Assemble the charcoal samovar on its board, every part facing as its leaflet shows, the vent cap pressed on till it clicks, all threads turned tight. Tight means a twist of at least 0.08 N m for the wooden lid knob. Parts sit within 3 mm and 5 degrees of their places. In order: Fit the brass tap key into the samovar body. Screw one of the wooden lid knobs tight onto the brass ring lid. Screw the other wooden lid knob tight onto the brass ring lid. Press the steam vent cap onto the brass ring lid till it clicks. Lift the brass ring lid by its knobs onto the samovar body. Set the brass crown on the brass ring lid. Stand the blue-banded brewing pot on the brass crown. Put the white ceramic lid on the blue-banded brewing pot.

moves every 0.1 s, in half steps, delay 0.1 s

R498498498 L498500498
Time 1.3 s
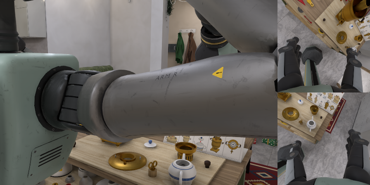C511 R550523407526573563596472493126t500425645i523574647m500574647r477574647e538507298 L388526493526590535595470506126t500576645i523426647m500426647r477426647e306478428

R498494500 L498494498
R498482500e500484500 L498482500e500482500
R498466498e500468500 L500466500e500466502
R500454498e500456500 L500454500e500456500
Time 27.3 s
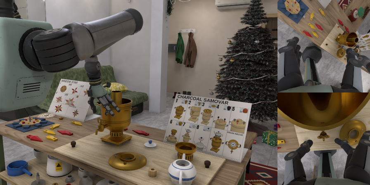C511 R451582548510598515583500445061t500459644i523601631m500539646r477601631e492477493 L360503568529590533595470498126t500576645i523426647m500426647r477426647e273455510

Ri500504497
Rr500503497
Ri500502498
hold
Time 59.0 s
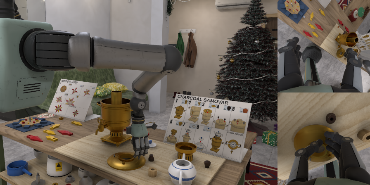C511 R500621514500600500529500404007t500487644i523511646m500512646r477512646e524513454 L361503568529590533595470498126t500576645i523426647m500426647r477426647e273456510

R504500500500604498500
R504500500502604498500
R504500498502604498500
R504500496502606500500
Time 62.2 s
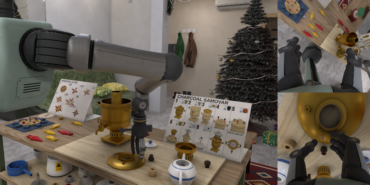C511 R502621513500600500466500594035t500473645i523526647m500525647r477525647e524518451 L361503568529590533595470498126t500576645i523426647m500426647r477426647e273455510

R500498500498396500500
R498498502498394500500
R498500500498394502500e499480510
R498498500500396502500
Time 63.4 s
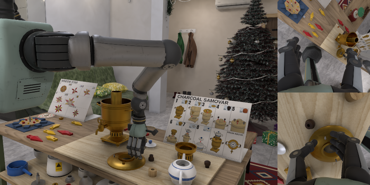C511 R501621513500600500460500409035t500473645i523526647m500525647r477525647e524506457 L361503568529590533595470498126t500576645i523426647m500426647r477426647e274456509

R500500496500396502500e500498502
R498498496500394502500e500500498
R500498494498394500500
R500498494498396500500e500504498 Le502498504
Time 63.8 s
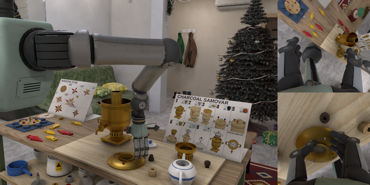C511 R501621513500600500546500411035t500473645i523526647m500525647r477525647e523505458 L361503568529590533595470498126t500576645i523426647m500426647r477426647e273455510

R500498496500396502500
R502500496500404502500e502508494 Le502498502
R500498498500438500500
R500500496500478500500
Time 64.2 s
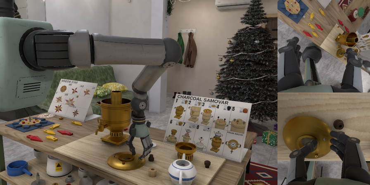C511 R501621512500600500593500464035t500473645i523526647m500525647r477525647e524506456 L361503568529590533595470498126t500576645i523426647m500426647r477426647e273455510

R498498498500496500500
hold
hold
hold
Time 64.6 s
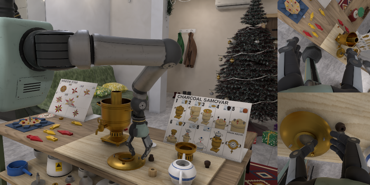C511 R501621512500600500595500469035t500473645i523526647m500525647r477525647e524506456 L361503568529590533595470498126t500576645i523426647m500426647r477426647e273455510

R500500498
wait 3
Rt500504500i500496500m500497500r500497500
R500496498t500507500i500493500m500493500r500493500
R498496498t500510500i500490500m500490500r500490500
R496498498t500511500i500489500m500489500r500489500
R496500500t500507498i500496499m500496499r500497499
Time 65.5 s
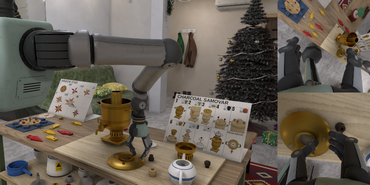C511 R501621512500600500595500468024t500478645i523520647m500520647r477520647e524506456 L361503568529590533595470498126t500576645i523426647m500426647r477426647e273455510

R496500500t500501500i500499500m500499500r500499500
R496498500t500502500i500498500m500498500r500498500
R496498500500502500500t500506498i500496499m500497499r500496499
R496498500500516500500t500517493i500491497m500491497r500491497
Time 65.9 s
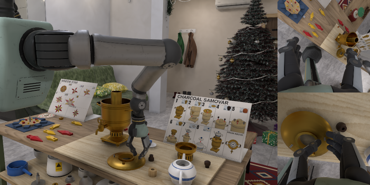C511 R500621512500600500595500468013t500484645i523515647m500515646r477515646e524506456 L361503568529590533595470498126t500576645i523426647m500426647r477426647e273455510

R498500500500534500500t500501500i500499500m500498500r500498500
R500500502500564498500t500504499i500498500m500498500r500498500
R502498504502590498500t500493504i500503502m500502502r500503502
R502500502502600498500
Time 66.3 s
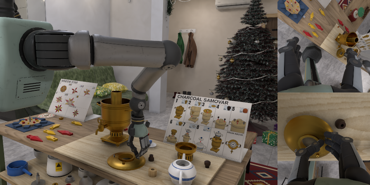C511 R500621513500600500578500437001t500492642i523510646m500510646r477510646e524509456 L361503568529590533595470498126t500576645i523426647m500426647r477426647e273455510

R502500502502604500500t500495502
R502500502502604500500
R504498502502604498500
R506500500502604498500
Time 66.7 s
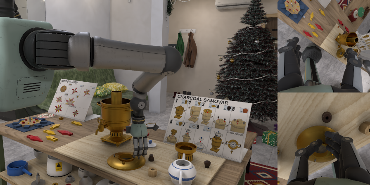C511 R500621514500600500520500402008t500487645i523512647m500512647r477512647e524513454 L361503568529590533595470498126t500576645i523426647m500426647r477426647e273455510

R504500500502606500500m500499499e500512494
R504500498500604500500
R504498498500604498500t500501500i500498500m500498499r500498500
R504498496502602498500t500505500i500495500m500499500r500495500
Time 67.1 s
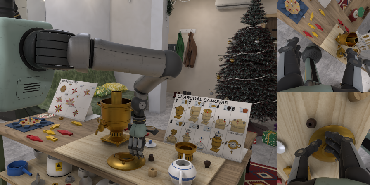C511 R502621514500600500438500422008t500486645i523512647m500512647r477512647e524517453 L361503568529590533595470498126t500576645i523426647m500426647r477426647e273455510

R504500494502604498500i500494500r500495500
R504500494502604500500t500505500i500494500r500495500
R502500494502604500500t500505500r500496500e498514496
R500500494500604498500t500503499i500498499m500497499r500498499
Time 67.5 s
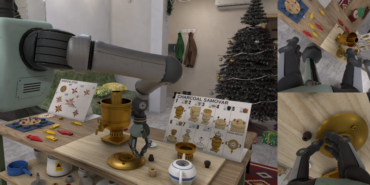C511 R503621514500600501401500489003t500491645i523506647m500512647r477507647e524521450 L361503568529590533595470498126t500576645i523426647m500426647r477426647e273455510

R501502492500604498500t500512494i500493497m500491497r500493497
R499502492502604500500t500520488i500488494m500486495r500488494e501508490
R499502492502604500500t500524484i500486493m500484493r500486493e502492498
R499500494502604498500t500517490i500493497m500487495r500493497
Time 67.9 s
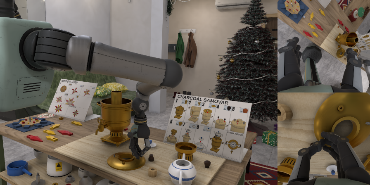C511 R503622512500600500421500562000t500498642i523497643m500510646r477498643e524522448 L361503568529590533595470498126t500576645i523426647m500426647r477426647e273455510

R497500494500602498500t500508495i500501501m500490496r500501501
R495502494500584500500t500501499i500506504m500492498r500507504e498510498
R496500498502566500500t500495502i500509505m500496499r500509505e502490502
R496498498502558498500t500496501i500506503m500496499r500506503
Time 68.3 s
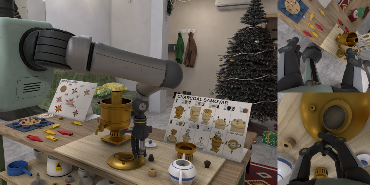C511 R502622511500600500478500598000t500500641i523496643m500511647r477497643e524522448 L361503568529590533595470498126t500576645i523426647m500426647r477426647e273455510

R496498496500556498500t500498501
R496500496500554500500t500501500i500501500m500495498
R496500498500554500500t500500501m500496499
R496500496502554500500t500501500e500498502
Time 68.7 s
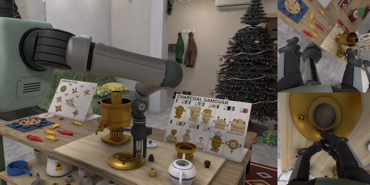C511 R502622511500600500515500599000t500496642i523501646m500510647r477501645e524523448 L361503568529590533595470498126t500576645i523426647m500426647r477426647e273455510

R496498498502552500500m500496499e501484506
R496496498500532500500t500501500
R498492498500514500500
R498494498500514500500
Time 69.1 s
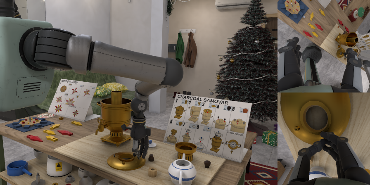C511 R501622511500600500547500588000t500497643i523501645m500510647r477502645e524521448 L361503568529590533595470498126t500576645i523426647m500426647r477426647e273455510

R498496498500522500500
R498498498500526500500t500503499m500495498
R500498498500524498500m500494498r500499500
R500498500500516498500t500504498i500499499r500499499
